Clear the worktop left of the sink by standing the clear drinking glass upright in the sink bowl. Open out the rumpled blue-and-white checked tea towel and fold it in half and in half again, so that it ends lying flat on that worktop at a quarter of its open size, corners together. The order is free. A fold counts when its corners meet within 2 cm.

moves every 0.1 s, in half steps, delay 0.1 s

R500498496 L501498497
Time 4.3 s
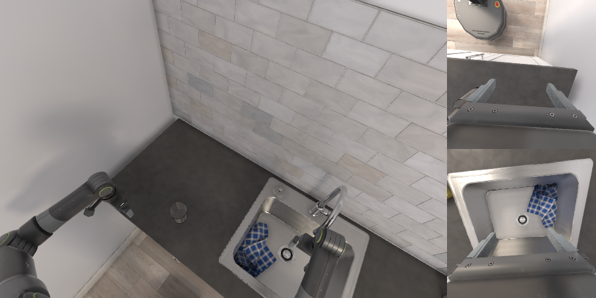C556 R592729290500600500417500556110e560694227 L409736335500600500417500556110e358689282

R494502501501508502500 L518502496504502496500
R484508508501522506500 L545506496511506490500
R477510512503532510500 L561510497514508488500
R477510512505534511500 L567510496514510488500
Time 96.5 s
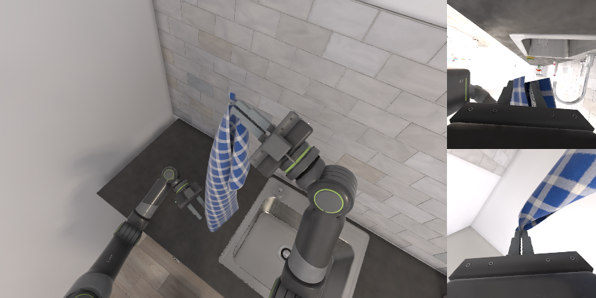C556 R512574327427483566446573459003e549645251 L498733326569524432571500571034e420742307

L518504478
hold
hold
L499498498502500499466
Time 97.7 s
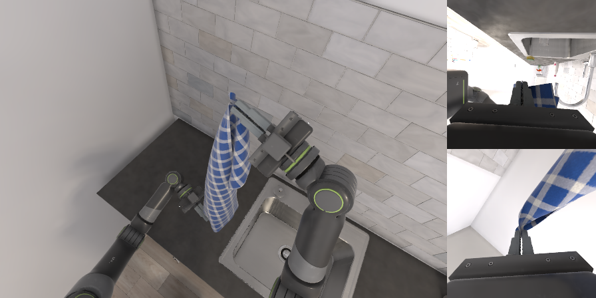C556 R512574327427483566446573459003e548645251 L501734323569524432571500571002e422745304

hold
hold
L501500497
hold
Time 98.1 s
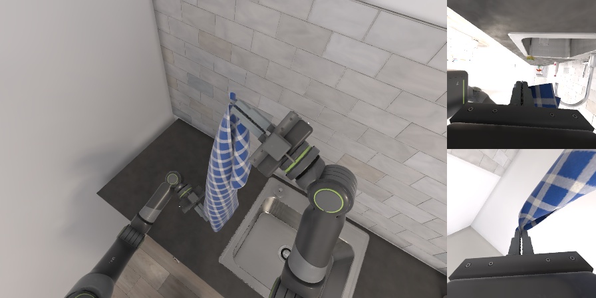C556 R512574327427483566446573459003e548645251 L501734323569524432571500571002e422745304

hold
hold
hold
hold
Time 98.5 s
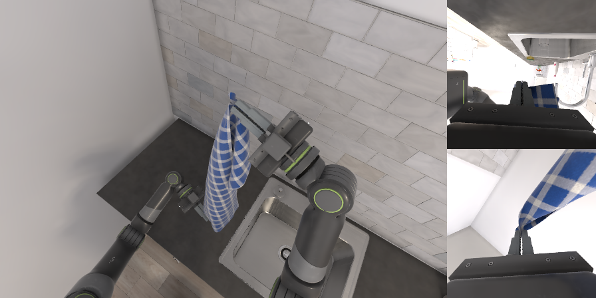C556 R512574327427483566446573459003e548645251 L501734323569524432571500571002e423745304

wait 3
R509504491500502500500 L482488522508494503500
R519510488499506498500 L466480548518486505500
R521512488498506496500 L460476555520484504500
R519512488498506496500 L460478555519484502500
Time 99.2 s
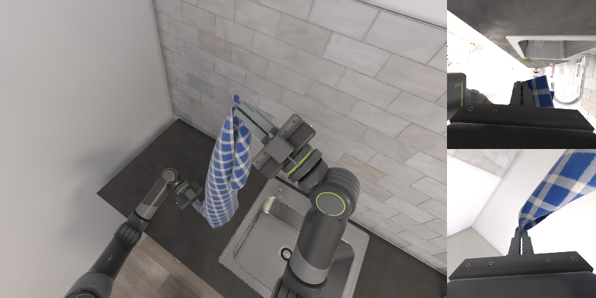C556 R514575326428483568445573460003e550647251 L497732329572530437567496574002e418742307

R522514487499506498500 L461478557519484502500
R524514486499506498500 L464476558518484500500
R529518486498506496500 L467474556517484498500
R530520485500506496500 L470472557517484498500
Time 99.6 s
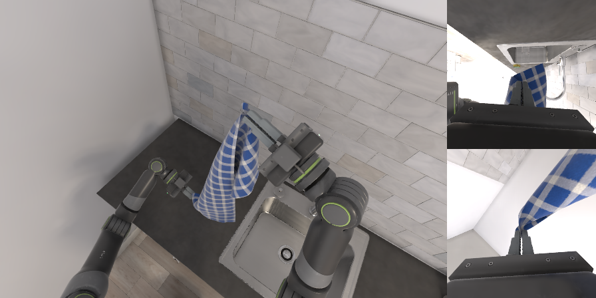C556 R519579325431486571445574461003e554650250 L488727342578539451558486580002e409735312

R530520483499506498500 L474472560514482497500
R527518482499508498500 L477470562514480497500
R526518485499508498500 L480466563513478498500
R523518484500508500500 L482464567510478497500
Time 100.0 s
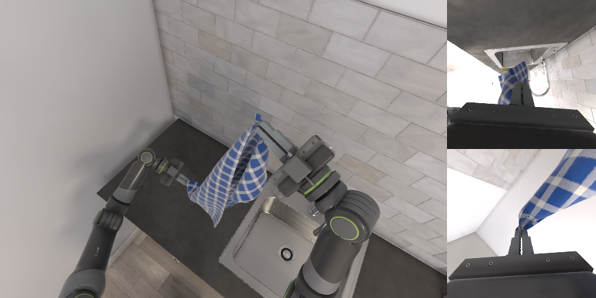C556 R525583322435488575444575464003e559656249 L482721356584542466546476585002e402727316

R525518483498510501500 L485462570511478495500
R528518484498510501500 L490462570512478492500
R528520484500508500500 L490460570510478488500
R528522484499508498500 L490460570510478488500
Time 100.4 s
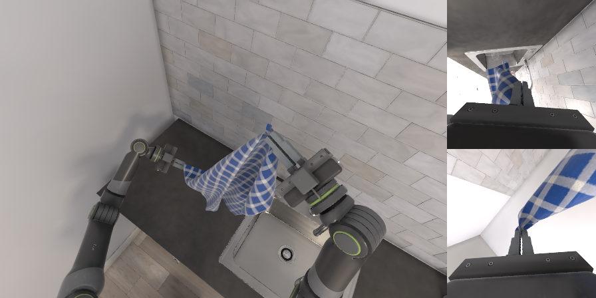C556 R531588320441489580442574467003e564661248 L478713372590541484531467589002e401720319

R529522481499510498500 L490460570508478494500
R531522480500510500500 L489458568507478496500
R531522482498508501500 L490460570508480498500
R531522482498508501500 L490460570507480496500
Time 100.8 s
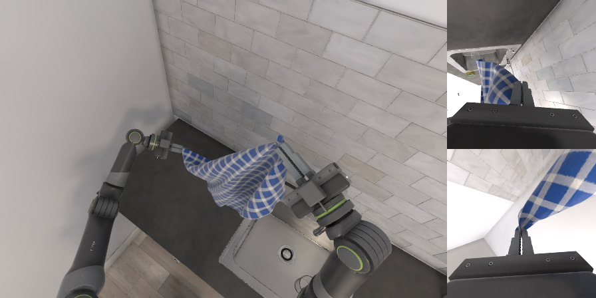C556 R538593317447490584440574471003e569667246 L476705389593536501514461591002e403712323

R531524482500510500500 L492460569508480494500
R530524483499510498500 L490460570509480491500
R531522480499508498500 L490458570509480491500
R529520481500508500500 L492462564508480494500
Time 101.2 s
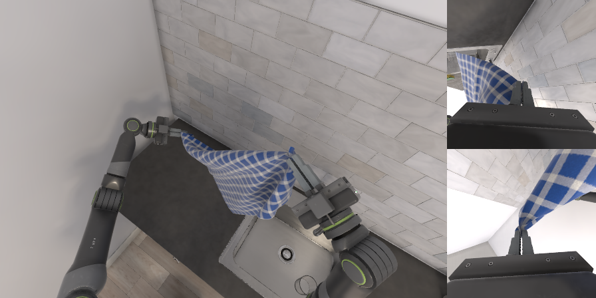C556 R545599315453491588438574474003e574672243 L473696406594531516499455589002e409701327

R518512487 L497476535
L501490506502494499500
R498498496500500500500 L499498494
hold
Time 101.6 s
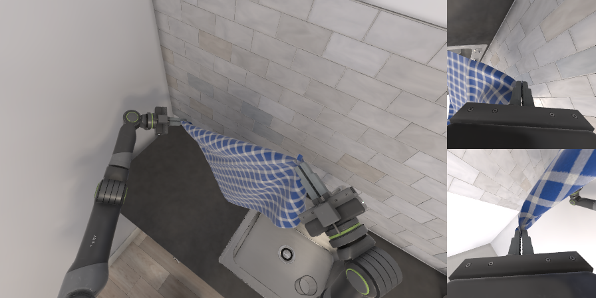C556 R549602312456491589437574476003e576676240 L472691416592528526490452587002e415691329

hold
hold
hold
L502496490
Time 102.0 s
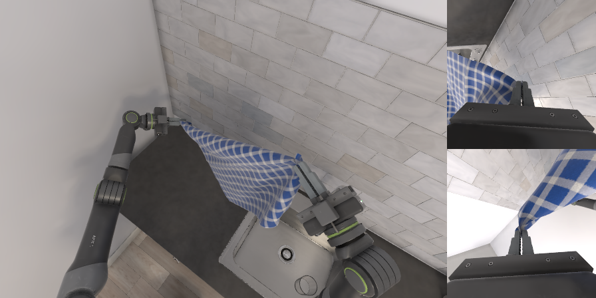C556 R548602313456491589437574476003e576675241 L472692416592528527489452587002e414692329

R502498495 L503496487
L501496488
hold
hold
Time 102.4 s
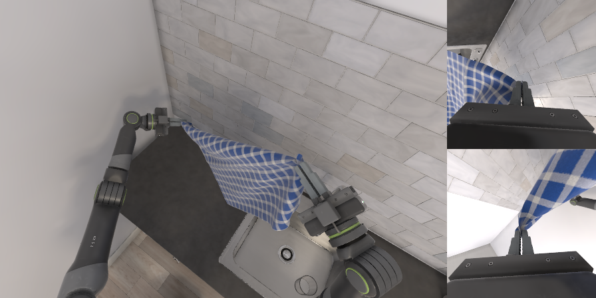C556 R549602313456491589437574476003e576675240 L472691415592528527489452587002e413693329

R502498495
hold
hold
hold
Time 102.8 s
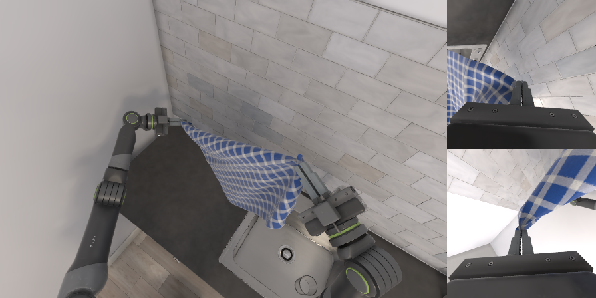C556 R549602313456491589437574476003e576675240 L472691415592528526489452587002e413693329

hold
hold
hold
hold
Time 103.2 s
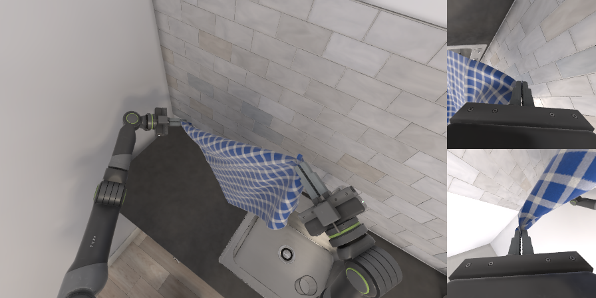C556 R549602313456491589437574476003e576675240 L472691415592528526489452587002e413693329

hold
hold
hold
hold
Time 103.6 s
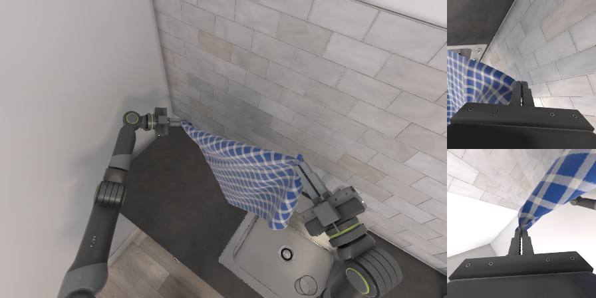C556 R549602313456491589437574476003e576675240 L472691415592528526489452587002e413693329

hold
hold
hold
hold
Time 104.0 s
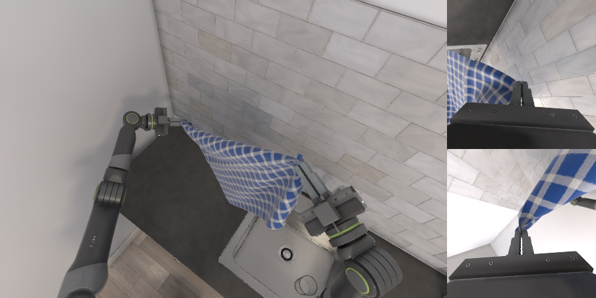C556 R549602313456491589437574476003e576675240 L472691415592528526489452587002e413693329

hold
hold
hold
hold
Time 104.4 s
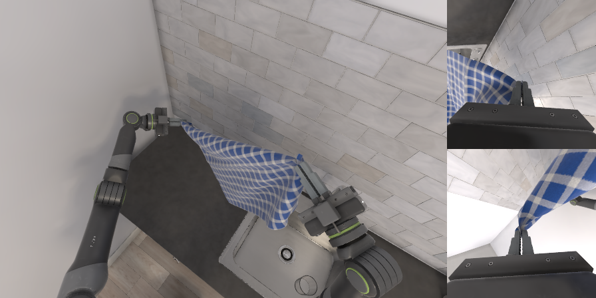C556 R549602313456491589437574476003e576675240 L472691415592528526489452587002e413693329

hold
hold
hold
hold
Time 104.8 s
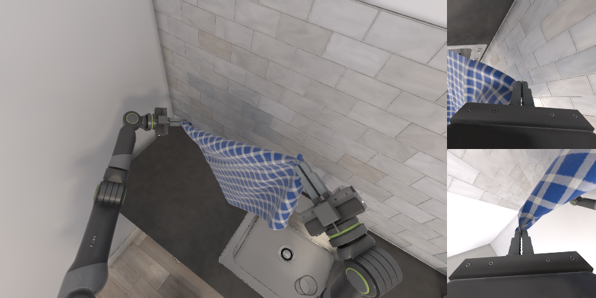C556 R549602313456491589437574476003e576675240 L472691415592528526489452587002e413693329

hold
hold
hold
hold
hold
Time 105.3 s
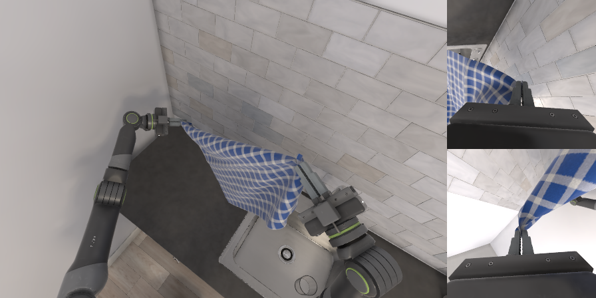C556 R549602313456491589437574476003e576675240 L472691415592528526489452587002e413693329

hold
R502502490 L502500490
R506522477495496503500 L506520477506500504500
R511540463490492503500 L510540462511500508500
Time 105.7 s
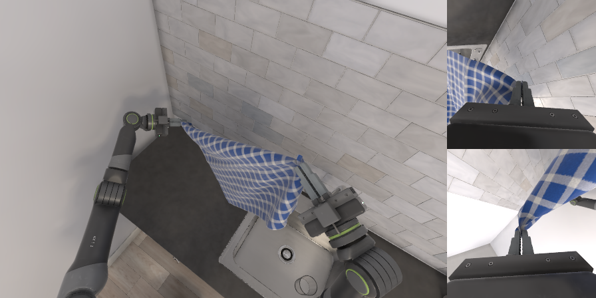C556 R549603312456492589437574476003e577676240 L473692414592528527490452587002e413694329

R508544458487492502500 L506544457512500510500
R500540460488490504500 L498538459513500509500
R485534465488490504500 L484534463513500509500
R472532471486490503500 L473530469512502510500
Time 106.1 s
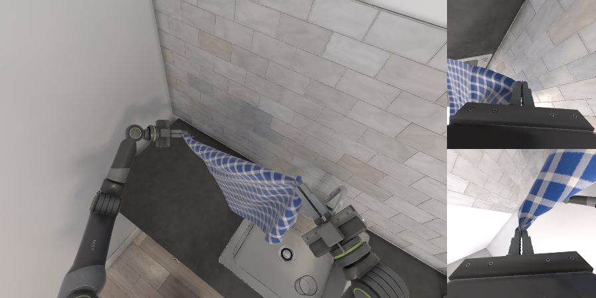C556 R550612304450499586437569465003e582681234 L473702406590532530493443582002e405709324

R464534473486490503500 L464532473512502512500
R460538473486490503500 L459538476515500513500
R458542474484488503500 L456542475517500512500
R456546475484488503500 L456544475517500512500
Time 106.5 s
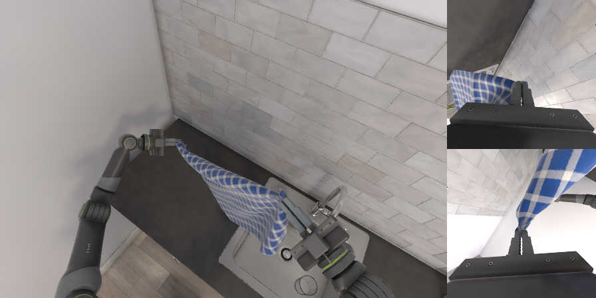C556 R541621299443507582439563452003e583685234 L465710401587537533499434576002e394716319

R455548476484488503500 L455546476516500514500
R455548476483488506500 L455548476516502514500
R454552474482488504500 L453550476516502514500
R452554475484486503500 L453552476516500514500
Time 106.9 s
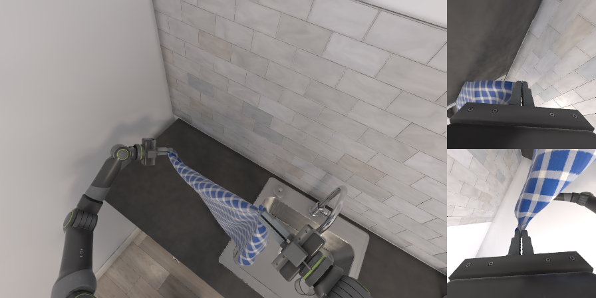C556 R531632294436515575442554439003e581692235 L455722396583542537507426567002e382721312

R452554475482486504500 L453554476518500514500
R454556474482486504500 L452556475518500514500
R455556476482486504500 L452554475516500514500
R457552477484488503500 L457550477516502514500
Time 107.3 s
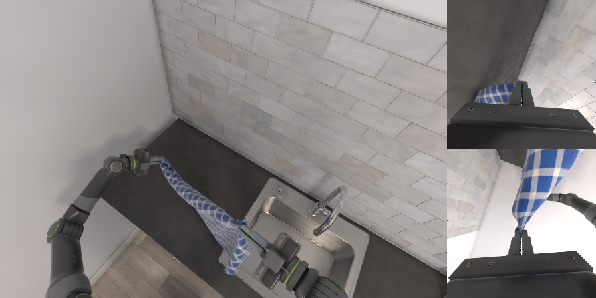C556 R520645289428523566447543427003e576700238 L444734391578546543516419557002e370723304

R474530484490492503500 L473530486
R494508492 L492508493504500503500
hold
hold
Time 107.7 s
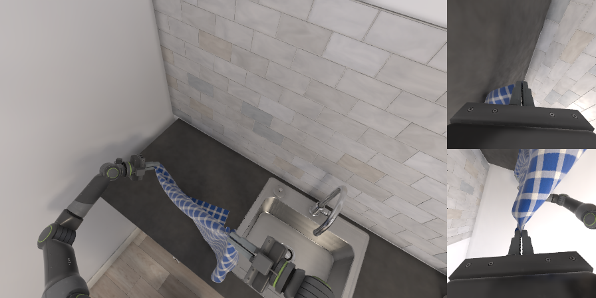C556 R516650287425526560450537422003e572706240 L439740389576547546520417552002e365724299

hold
hold
R496498497 L497496499
R496498497 L496498502
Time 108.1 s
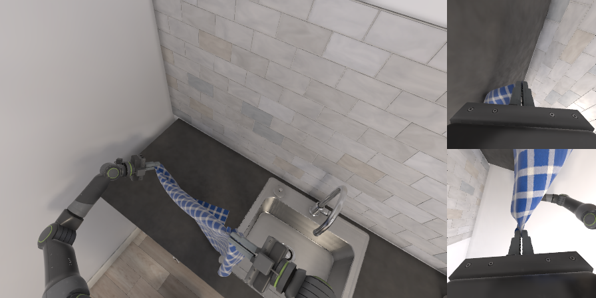C556 R516650287425526561450538422003e572706240 L439740389576547546520417552002e365724299

R496496497 L498498501
hold
hold
R502500495
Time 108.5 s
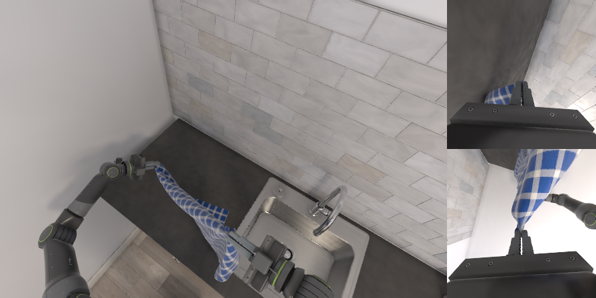C556 R515650288425526560450538422003e571706241 L439740390576547546520417552002e365724299

hold
hold
hold
hold
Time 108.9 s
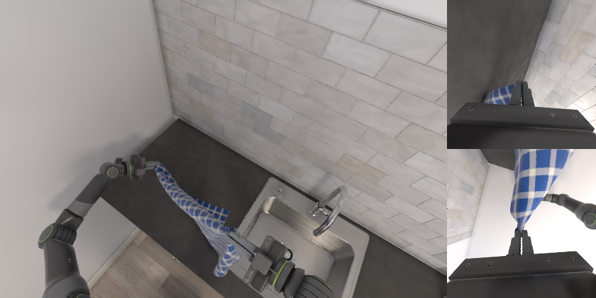C556 R515650288425526561450538422003e571706241 L439740390576547546520417552002e365724299

R488536512493496499500
R477572529487492500500
R472584538485490501500
R472586538485490501500
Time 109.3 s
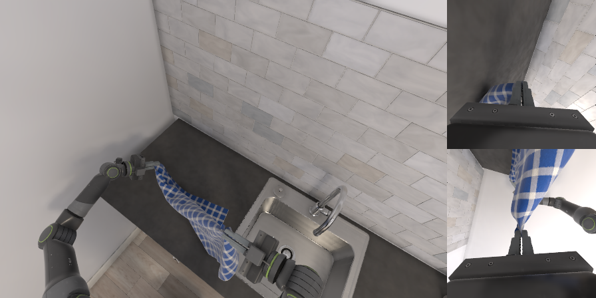C556 R512661292422530556453532418003e565713243 L439740390575547546520417552002e365724299

R473586536485492501500
R474584533485492501500
R475582535485490501500
R476582537487492500500
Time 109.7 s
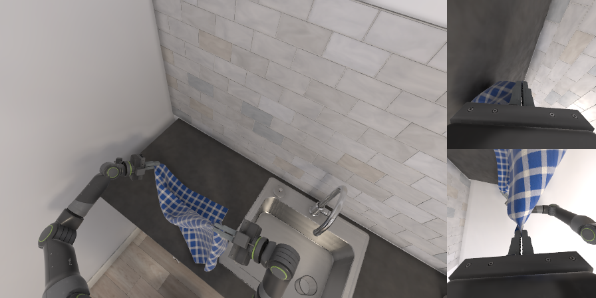C556 R505680301418535546459522411003e549726246 L439740390576547546520417552002e365724299

R476580537487494497500
R477576536488496495500
R477574536488498495500
R477572536487498495500
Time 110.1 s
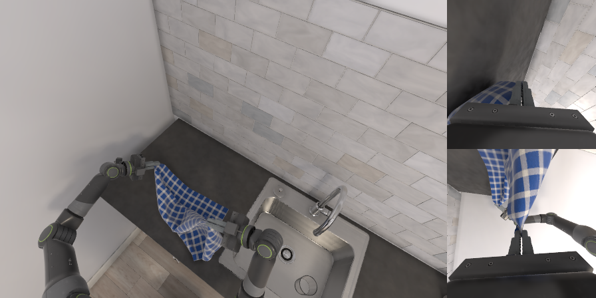C556 R500698311417541538464513408003e535733246 L439740390575547546520417552002e365724299

R479572535486496498500
R480572537482494500500
R478572537481492503500
R478572537483492506500
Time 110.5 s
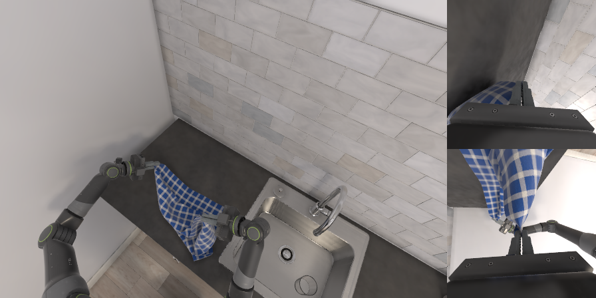C556 R494715319416546529468502405003e527735247 L439740390575547546520417552002e365724299

R481572534484492508500
R483570529483492506500
R490562521486494503500
R495554513487496500500
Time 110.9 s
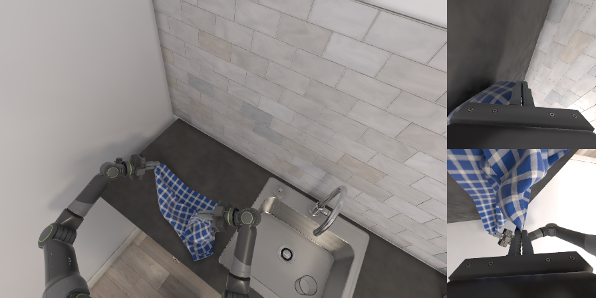C556 R490731327412544517476487404003e526732249 L439740390576547546520417552002e365724299

R496552506488498499500
R498550505492498497500
R498550505495500498500
R499548503496502497535
